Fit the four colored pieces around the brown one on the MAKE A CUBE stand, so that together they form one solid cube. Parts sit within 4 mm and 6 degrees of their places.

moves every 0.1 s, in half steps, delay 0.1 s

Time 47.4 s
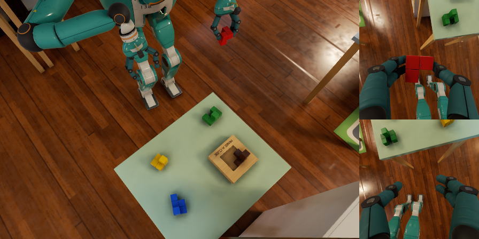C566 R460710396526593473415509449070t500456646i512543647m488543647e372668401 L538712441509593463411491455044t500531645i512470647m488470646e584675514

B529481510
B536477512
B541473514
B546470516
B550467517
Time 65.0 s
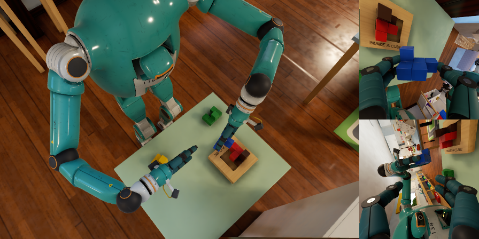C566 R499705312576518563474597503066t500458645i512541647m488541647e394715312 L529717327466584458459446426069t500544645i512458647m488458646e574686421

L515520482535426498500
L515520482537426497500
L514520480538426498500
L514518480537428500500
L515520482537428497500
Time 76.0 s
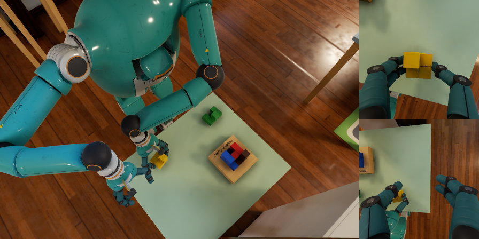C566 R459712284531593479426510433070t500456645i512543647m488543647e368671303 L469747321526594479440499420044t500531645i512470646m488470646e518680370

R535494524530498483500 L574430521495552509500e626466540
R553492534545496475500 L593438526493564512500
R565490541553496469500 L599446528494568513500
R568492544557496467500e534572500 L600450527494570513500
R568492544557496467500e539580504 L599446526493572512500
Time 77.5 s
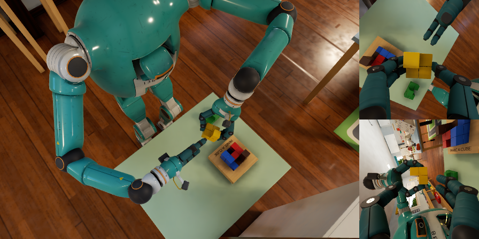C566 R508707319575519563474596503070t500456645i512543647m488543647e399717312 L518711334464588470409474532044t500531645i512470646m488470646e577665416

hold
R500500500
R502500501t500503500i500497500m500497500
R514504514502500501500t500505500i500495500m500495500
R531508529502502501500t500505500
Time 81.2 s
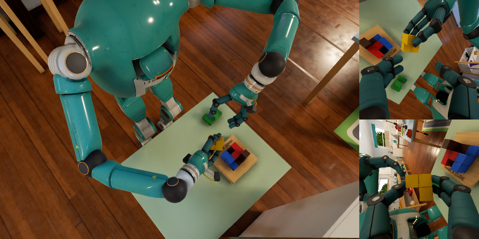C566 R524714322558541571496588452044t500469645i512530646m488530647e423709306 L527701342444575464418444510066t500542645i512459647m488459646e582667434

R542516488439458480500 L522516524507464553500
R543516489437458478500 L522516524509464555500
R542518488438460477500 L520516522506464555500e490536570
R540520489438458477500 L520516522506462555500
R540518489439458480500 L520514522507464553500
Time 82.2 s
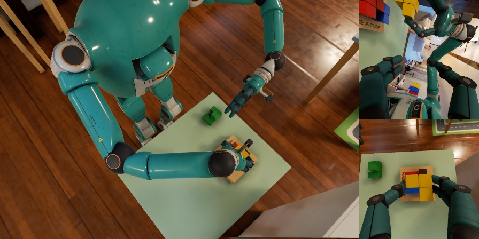C566 R544724316540585535565501424044t500469645i512530646m488530647e448689305 L537707352434521428502404471066t500542645i512459647m488459646e577687468

hold
Lt500502500i500498500m500498500
R500512500498502499500 Lt500511500i500489500m500489500
R502530501498504496500 Lt500514500i500486500m500486500
R502550501 Lt500512500i500488500m500488500
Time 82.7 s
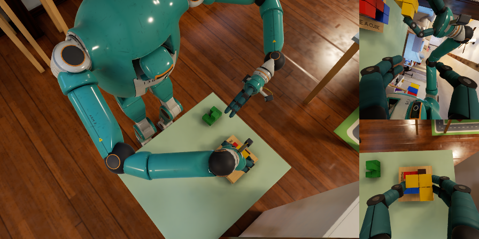C566 R544725316541585534565500424044t500469645i512530646m488530647e448690305 L537707352434520428502404471071t500545645i512457647m488456646e577687468

R502562501e496536515
R500554503
R500532506
R502514504498500499500
R500510503
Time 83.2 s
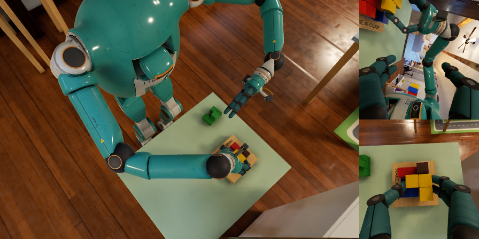C566 R544738316542584533564499423044t500469645i512530646m488530647e446697307 L537707352434521428502404471094t500556645i512445647m488445647e577687468

L500502500502500501500
hold
R500500500
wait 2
R499500502499500502500
R499500502498500506500
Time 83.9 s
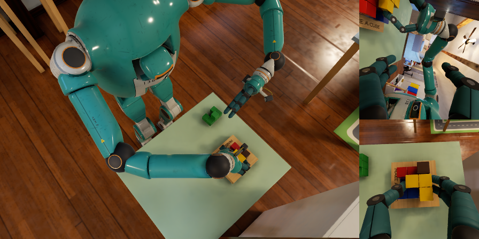C566 R544739317542584533564498423044t500469645i512530646m488530647e446698308 L537707352434521428502405470095t500557645i512445647m488445647e577687468

R500502503
R502504501499500502500
R500504500
hold
hold
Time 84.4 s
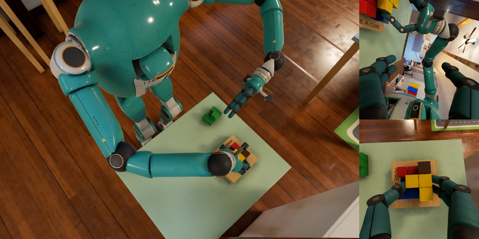C566 R544740317540586532564499423044t500469645i512530646m488530647e447697308 L537707352434521428502405470095t500557645i512445647m488445647e577687468

Rt500514497i500489498m500489498
Rt500502500i500498500m500498500
Rt500499500i500501500m500501500
Rt500498500i500503500m500503500
Rt500497500i500504500m500504500
Rt500495500i500506500m500506500
Rt500495500
Rt500497500
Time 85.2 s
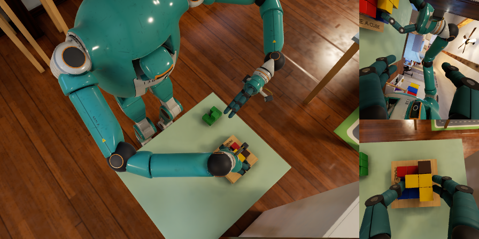C566 R544740317540586532564499423054t500464646i512535647m488535647e447697308 L537707352434521428502405470095t500557645i512445647m488445647e577687468

hold
hold
R495490496
R485466487
R476446479
R471440478
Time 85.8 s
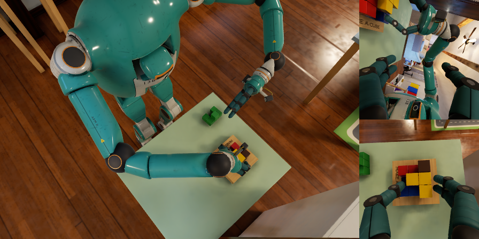C566 R542737316540586532564498423058t500462646i512537647m488537647e446696306 L537707352434521428502405470095t500557645i512445647m488445647e577687468

R476452482
R488474490
L500500500
hold
R502500501499500502500
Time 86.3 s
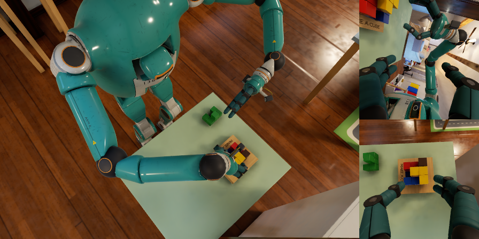C566 R538727312540586532564499423058t500462646i512537647m488537647e442691303 L537707352434521428502405470095t500557645i512445647m488445647e577687468

hold
hold
R488496529499498502500t500494500i500506500m500506500 L506504508
R476490563496498505500 L513506516
R465494588494496508500e489514504 L519508524
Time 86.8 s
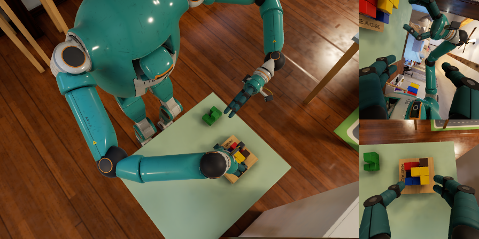C566 R537726315539587531564499424060t500461646i512538647m488538647e441691302 L538707353433521428502405470095t500557645i512445647m488445647e577687469

R458506606494496510500 L524510528
R458522611494496510500 L525514529
R458534611494494510500 L527514530
R459548607494494510500 L527512530
R463556597495496509500e512540529 L525512529
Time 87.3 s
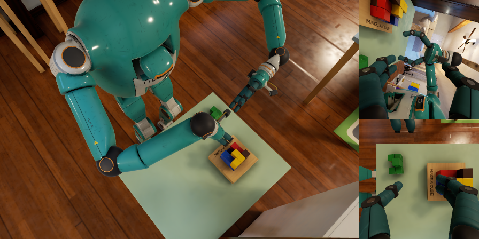C566 R526730343530591527567499426070t500456645i512543647m488543647e440697305 L544710360434521428502405470095t500557645i512445647m488445647e574687475

R470554582496496507500 L521510525
R478544560496496505500 L514506517
R488526529 L508504509
R497510510
R500500500 L500500500
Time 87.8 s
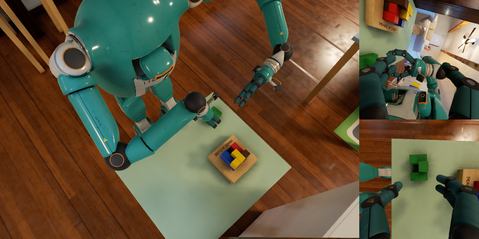C566 R519742362524594524570500428070t500456645i512543647m488543647e443705311 L549713366434521428502405470095t500557645i512445647m488445647e573686480

hold
hold
hold
R501498498
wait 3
R508524506t500505500i500495500m500495500
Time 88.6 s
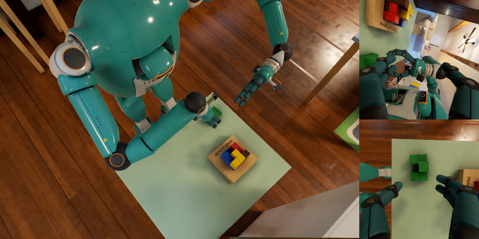C566 R519742362524594524570500428070t500456645i512543647m488543647e443705311 L549713366434521428502405470095t500557645i512445647m488445647e573686480

R515550513
R517560517t500505500i500495500
R516554516500502500500t500505500i500495500m500495500
R509532508t500505500i500495500m500495500
Rt500505500i500495500m500495500
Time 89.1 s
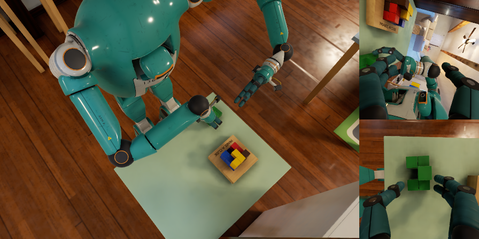C566 R522754365524594524569500428059t500461646i512538647m488538647e444709315 L549713366434521428502405470095t500557645i512445647m488445647e573686480

Rt500505500i500495500m500495500
Rt500505500i500495500m500495500
Rt500505500i500495500m500495500
Rt500501500i500495500m500494500
Rt500504499i500497499m500496499
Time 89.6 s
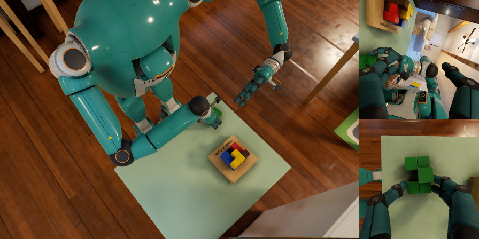C566 R523755366524594524569500428047t500467646i512531647m488531647e444709315 L549713366434521428502405470095t500557645i512445647m488445647e573686480

Rt500513497i500491498m500491498
Rt500522493i500486496m500486496
Rt500524493i500484496m500484496
R500496500i500483496m500482496
R500474500m500482495
R498448499502502501500e511486493
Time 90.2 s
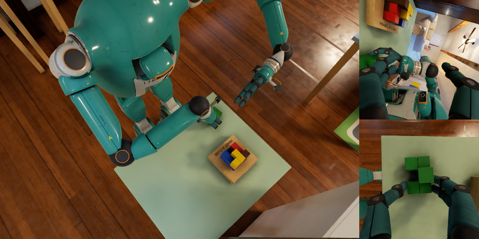C566 R523754366524594524569500428044t500469645i512530646m488530647e444709315 L549713366434521428502405470095t500557645i512445647m488445647e573686480

R498422496507510504500e512478489
R499410489516522506500e507476485
R498428477531546513500e486494488
R495458469544566519500e465520494
R495472462550574521500e456530500
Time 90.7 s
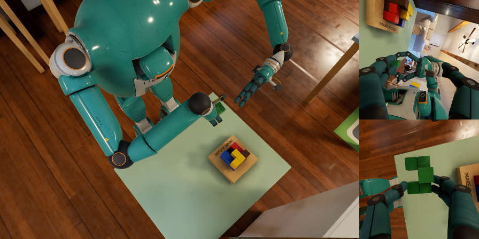C566 R522735362525591534547519414044t500469645i512530646m488530647e445705312 L549713366434521428502405470095t500557645i512445647m488445647e573686480

R495474462553574524500 L498500499
R496474465553572527500 L492496491
R494476466552570528500 L486496483
R496474465554570529500 L479492475
R494474464557568532500 L472490468
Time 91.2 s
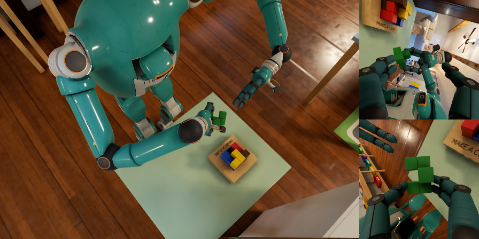C566 R521727353537575555476565428044t500469645i512530646m488530647e433713313 L547712364434521428502405470095t500557645i512445647m488445647e573687478

R493474465558566533500e465530517 L470490467
R494474466560564535500 L473490467
R497476466561560536500 L473490467
R496476465564558536500 L472492468
R494474466564556536500 L473492470
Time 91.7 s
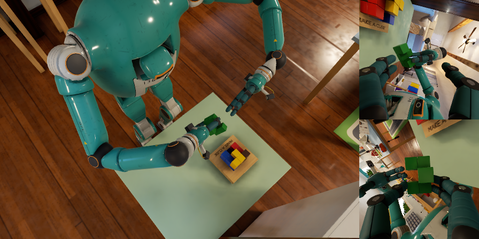C566 R520719343553554565429570501044t500469645i512530646m488530647e423720316 L539709354433521428502405470095t500557645i512445647m488445647e575688471

R491472467566554537500e470524520 L475496471
R494472466568552537500 L476500472
R496474468573550535500 L477502475
R494474466574548533500 L478502476
R493476468572544532500 L480504478
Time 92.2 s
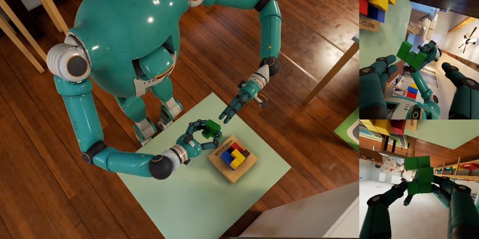C566 R518711333572532562431519570044t500469645i512530646m488530647e415726321 L532709347433521428502405470095t500557645i512445647m488445647e577690463

R495478475562536529500e482516521 L481506482
R498482480549528523500 L486506486
R499490489528516510500 L494502492
hold
hold
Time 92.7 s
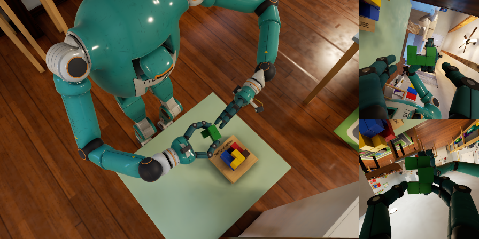C566 R517707328582520553453472584044t500469645i512530646m488530647e410729326 L529710343433521428502405470095t500557645i512445647m488445647e577691458

hold
L484498484498500499500t500493500i500504500m500505500
L470498467497500497500
L465502460i500504500m500505500e503498456
L467508464t500498500i500505500m500505500e504498459
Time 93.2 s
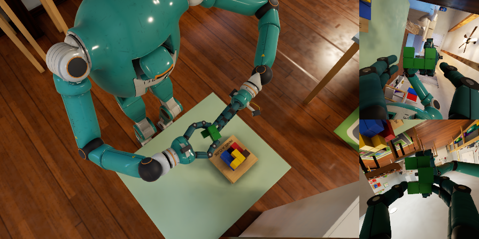C566 R517707328582520553453473584044t500469645i512530646m488530647e410730326 L524710338434520428502404472086t500551645i512448647m488449646e577692454

L481506479m500505500
L495502493500498500500i500505500m500505500
Lt500498500i500505500m500505500
Lt500497500i500505500m500505500
Lt500496500i500505500m500501500
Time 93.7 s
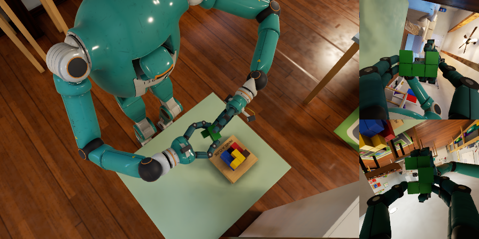C566 R517707328582520553453473584044t500469645i512530646m488530647e410730326 L521710334434520427502404472078t500550645i512454647m488454646e578691449

L500500500t500496500i500505500
Li500499500
Lt500497500i500499500
Lt500497500
Lt500495500
Lt500499500
Lt500492500i500507500m500508500
Lt500484498i500515499m500515499
Lt500477496i500520498m500520498
Li500518498
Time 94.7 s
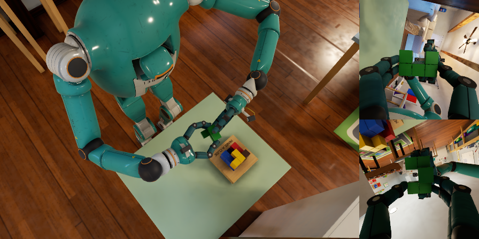C566 R517707328582520553453473584044t500469645i512530646m488530647e410730326 L521711334434520427502404472069t500542646i512456647m488456646e578691449

Lt500476496i500519498m500520498
hold
Rt500517496i500487497m500486497
Rt500506499i500495499m500495499
Rt500499500i500501500m500501500
Rt500498500i500502500m500502500
Rt500497500i500503500m500503500
Rt500496500i500504500m500504500
Rt500490500i500510500m500509500
Rt500492500i500508500
hold
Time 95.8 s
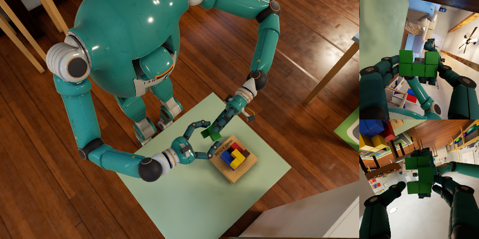C566 R517707328582520553453473584059t500461646i512537647m488537647e410730326 L521711334434520427502404472069t500542646i512456647m488456646e578691449

hold
R497500497
R480496486i500501500 L506498505
R459490474499498502500 L511496512500500497500
R444488464486490501500 L517498514503500490500
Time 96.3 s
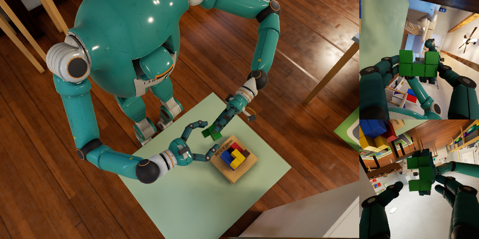C566 R514706325582521553453473584066t500458645i512541646m488541647e409729325 L522710335434520427501404472069t500542646i512456647m488456646e578691449

R440490460472480500500 L522500511511500481500
R453496466456468500500 L521504500517500470500
R469502474442460501500 L518508491521502463500
R477506478438456500500e525442445 L516510487521500460500
R476506479438454500500 L517510486521500460500
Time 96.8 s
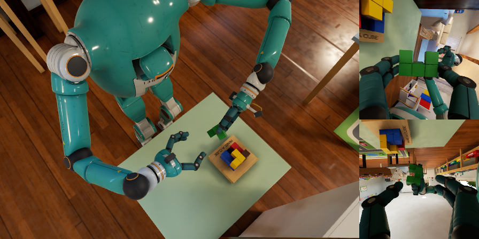C566 R502705317567543561431504573067t500458645i512541646m488541647e405718313 L527712336442546432478411460069t500542646i512456647m488456646e582673446

R476504482436454501500 L516508487522500458500
R476506482436456501500 L516508487522500458500
R474506484435456500500e496432458 L514508486522500458500
R476506485436456501500e484422457 L516512487521498460500
R474504484436456501500e483426465 L514510486521500460500
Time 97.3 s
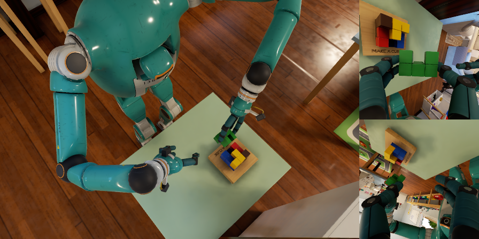C566 R494708312542578546409534524067t500458645i512541646m488541647e408702301 L532716332466576445447436444069t500542646i512456647m488456646e581651432

R474506484438454500500e487444478 L513510485522500458500
R475508487438454500500e481446482 L512512486522500458500
R475506487438456500500e476446485 L512510486519500459500
R473508485438456500500e475460489 L513512488522500458500
R475508487440458499500 L512510486521498460500
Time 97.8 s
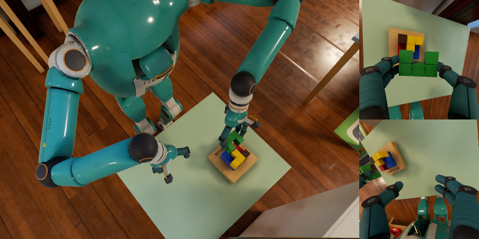C566 R487710307529595506412529462067t500458645i512541646m488541647e403685294 L536720329499592462428473436069t500542646i512456647m488456646e574641414

R478510489448462500500 L509512489517500464500
R482504490460472501500 L508506491512500473500
R491502495479484500500 L504502495507500485500
hold
R500500500 L500500500
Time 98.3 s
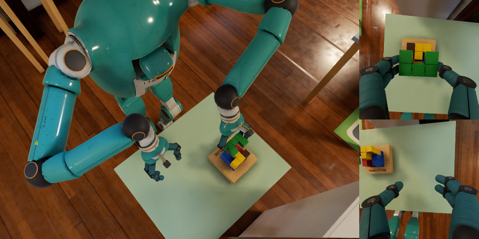C566 R482711303531593479426509433067t500458645i512541646m488541647e397680294 L539722327522594473425499434069t500542646i512456647m488456646e565638400

hold
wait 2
L499512502502500501500
L499526502503502503500
L500538500
L501544498
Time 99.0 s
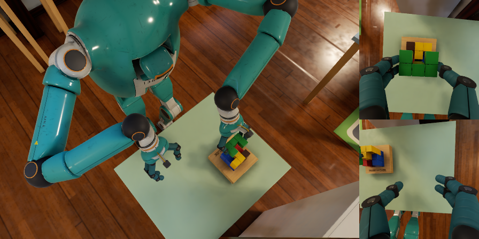C566 R482711304531593479426510433067t500458645i512541646m488541647e397680294 L539725327521594474425499434069t500542646i512456647m488456646e565640399

L503534497500502500500
L503520497e495506493
L501512498
L500506500
hold
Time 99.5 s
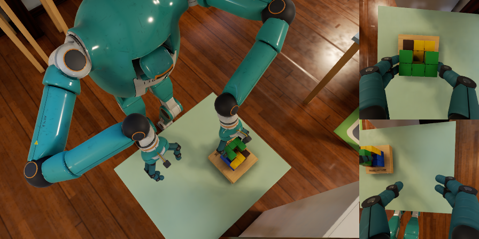C566 R482711303531593479426510433067t500458645i512541646m488541647e397680294 L539733327521594474424499435069t500542646i512456647m488456646e564644398

L500500500
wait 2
L500500500
L500502500498500499500
L500506500
L500510500
hold
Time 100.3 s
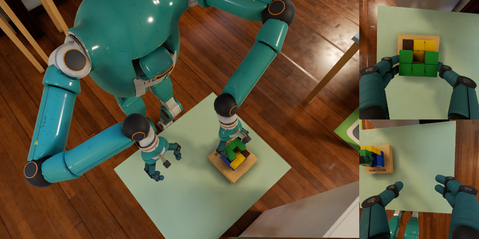C566 R482711304531593479426510433067t500458645i512541646m488541647e397680294 L539734327521594474424499435069t500542646i512456647m488456646e564645397

L500502500
hold
hold
L500506500
L500514500
L501522498
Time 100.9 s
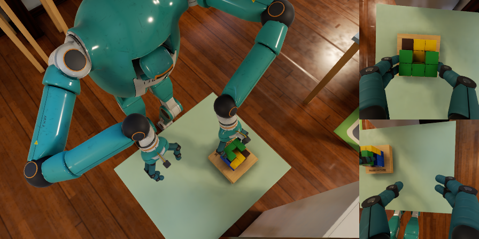C566 R482711304531593479426510433067t500458645i512541646m488541647e397680294 L539736327521594474424499435069t500542646i512456647m488456646e564645397

L501522498500498500500
L500516500
L500510500
hold
hold
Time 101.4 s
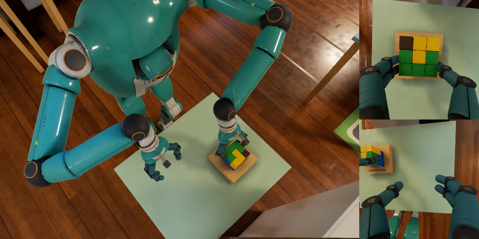C566 R482711304531593479426510433067t500458645i512541646m488541647e397680294 L540740326521594474424499435069t500542646i512456647m488456646e564649396

hold
Lt500488498i500510499m500510499
Lt500501500i500500501m500500501
Lt500502500i500498500m500499500
Lt500502500i500497500m500497500
Lt500503500i500496500m500496500
Lt500509500i500493500m500492500
Lt500510500i500493500
Lm500496500
Lt500503500
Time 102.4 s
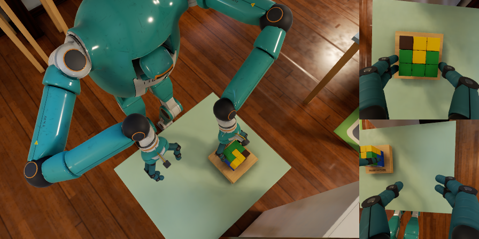C566 R482712304531593479426510433067t500458645i512541646m488541647e397680294 L540740327521594474424499435086t500551646i512449647m488448647e564649396

hold
hold
hold
L497488503
L494470508
L484450516
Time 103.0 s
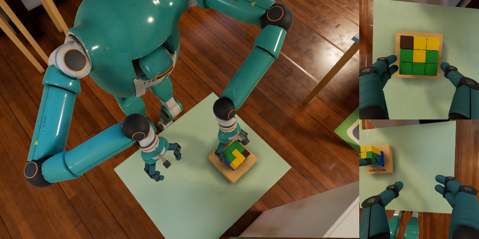C566 R482712303530593480426510433067t500458645i512541646m488541647e397680294 L539738327521594474424499435090t500554646i512447647m488447647e564648396

L478436526
L469426537
L459428549e498442521
L457438550
L464450543
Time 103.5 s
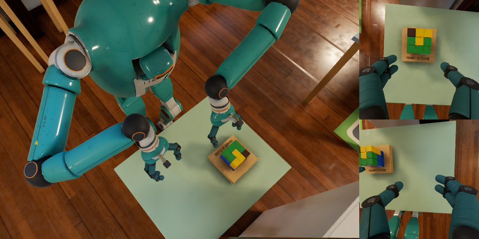C566 R482712304531593480426510433067t500458645i512541646m488541647e397680294 L531720337522594473424499435090t500554646i512447647m488447647e565636402

L476466529
L490486512
hold
hold
L500500500
